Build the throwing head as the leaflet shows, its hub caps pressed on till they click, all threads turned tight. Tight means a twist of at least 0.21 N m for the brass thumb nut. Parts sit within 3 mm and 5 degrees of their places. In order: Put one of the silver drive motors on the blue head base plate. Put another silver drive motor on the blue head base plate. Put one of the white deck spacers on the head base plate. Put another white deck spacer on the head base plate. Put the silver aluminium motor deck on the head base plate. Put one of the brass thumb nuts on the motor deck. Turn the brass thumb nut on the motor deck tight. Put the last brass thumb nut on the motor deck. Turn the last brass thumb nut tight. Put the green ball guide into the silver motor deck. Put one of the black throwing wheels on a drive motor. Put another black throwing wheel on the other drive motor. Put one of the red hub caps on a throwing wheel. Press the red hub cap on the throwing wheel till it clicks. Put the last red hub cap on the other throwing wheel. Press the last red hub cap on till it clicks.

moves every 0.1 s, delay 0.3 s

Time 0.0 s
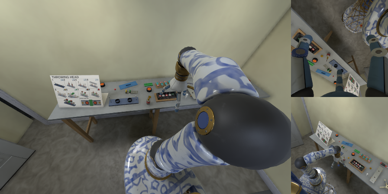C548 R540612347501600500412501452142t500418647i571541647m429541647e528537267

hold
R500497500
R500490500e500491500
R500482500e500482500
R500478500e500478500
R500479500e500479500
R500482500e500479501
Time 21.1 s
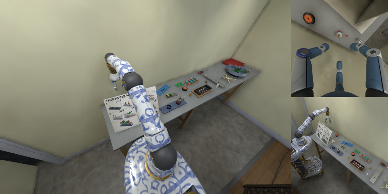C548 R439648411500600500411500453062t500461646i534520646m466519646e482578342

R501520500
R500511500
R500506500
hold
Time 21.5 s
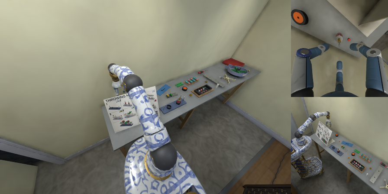C548 R439666411500600500412500453062t500461646i534520646m466519646e481583344

hold
hold
R501505500
R502512499t500502500i498499500m502499500
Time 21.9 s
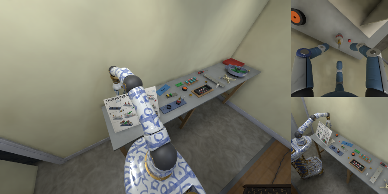C548 R439669411500600500411500453062t500461646i534520646m466519646e481584345

R502523499t500505500i496498500m504498500
R502532500
R501539501t500505500i496498500m504498500
R500540500t500501500i500499500m501499500
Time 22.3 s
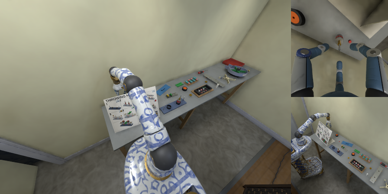C548 R439672411500600500411500453061t500462646i533519646m467519646e481584345

R499533500t500504499i495497499m506497499
R500523500t500501500i499499500m501499500
R500513500t500503499i497498499m503498499
R500507500t500508498i491495497m509495497
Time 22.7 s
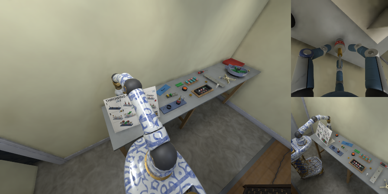C548 R440688411500600500412500453051t500467646i529517646m471517646e480592348

Rt500499501i500500501m499501501
hold
Rt500499502i502501502m499501502
Rt500504500i497498500m504498500
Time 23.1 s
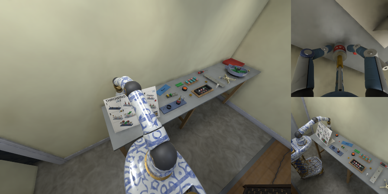C548 R440695411500600500412500453041t500472645i525514645m475514645e479596349

Rt500506500i496498500
Rt500506500i496498500m504497500
Rt500505500i496498500m504497500
Ri496498500
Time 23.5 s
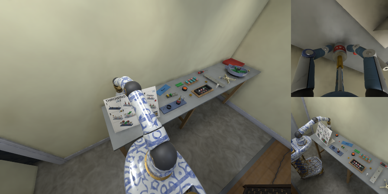C548 R440695411500600500412500453043t500470647i526515646m474515647e479596349

Rt500504498i496498498m504498498
Rt500508496i490494495m510494495
Rt500513494i485491492m516491492
Ri484491492m516491492
Ri485491493
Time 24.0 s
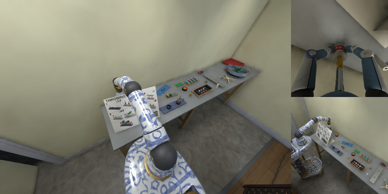C548 R440695411500600500412500453032t500477647i521512646m479512647e479596349

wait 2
R500494500
R500487499
R501475499
R501464500
R500454500
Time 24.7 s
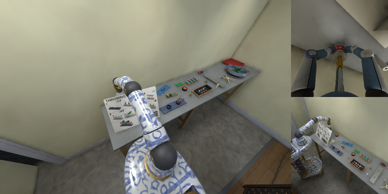C548 R440694411500600500412500453030t500478646i521512646m480512646e479596349

R500448500
R500446500
R501446499
R500446499
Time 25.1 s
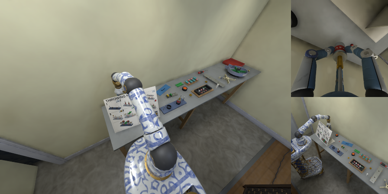C548 R440680411500600500411500453030t500478646i521512646m480512646e481587346

R500446499
R501447500
R504447500
R511449498499501500500
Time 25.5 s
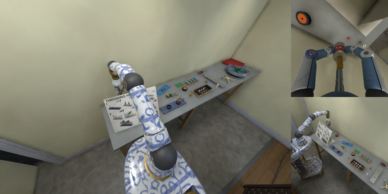C548 R440659411500600501411500454030t500478646i521512646m480512646e483578342

R521454497499503500500
R534464496500505500500
R544474496500506500500
R549485495500507500500
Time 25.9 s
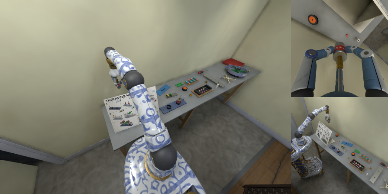C548 R442633411500600500411500454030t500478646i521512646m480512646e484574340

R552494495499507500500
R553498495499508500500
R553499495500508499500
R554499494500507499500
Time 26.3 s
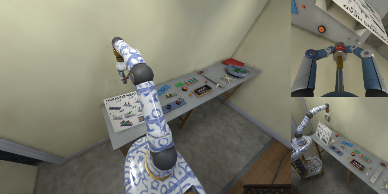C548 R460621409500600501407500462030t500478646i521512646m480512646e494562335

R554499494500507500500
R553499495500507500500
R552499495500507499500
R553499495499507499500
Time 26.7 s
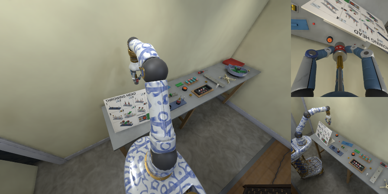C548 R483621406500600500404500473030t500478646i521512646m480512646e506553327

R553499495499506500500
R553499495500506500500
R553500494500507499500
R553500494500507499500
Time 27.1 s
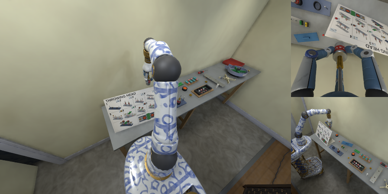C548 R507621404500600500401500484030t500478646i521512646m480512646e514549323

R552501495500506499500
R551506495500505500500
R549515495500505500500
R541527497500505499500
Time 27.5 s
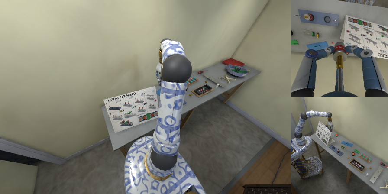C548 R527621401500600500400500492030t500478646i521512646m480512646e521548320

R531538498500504499500
R519546498
R509550499500501500500
R502552500
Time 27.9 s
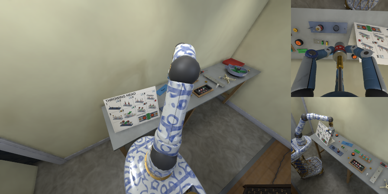C548 R551628399499600500400499501030t500478646i521512646m480512646e528550322

R500553500
R499553500
R499551500
R499548500
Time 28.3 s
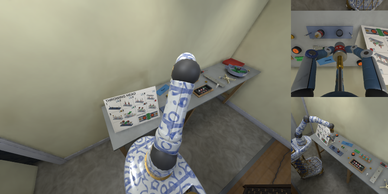C548 R557650398499600499400499504030t500478646i521512646m480512646e532555327

R500543500
R500533500
R499522500
R499512500
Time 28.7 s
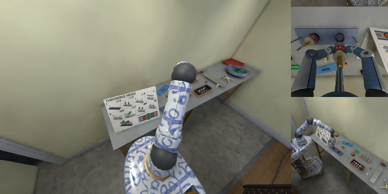C548 R556673398499600499400499503030t500478646i521512646m480512646e535563335

R500506500
R500502500
hold
R500499500
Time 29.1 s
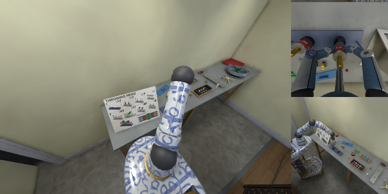C548 R556685398499600500400499503030t500478646i521512646m480512646e536568340

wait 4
R500500499
R501501497500500499500
R501502495
R501503496
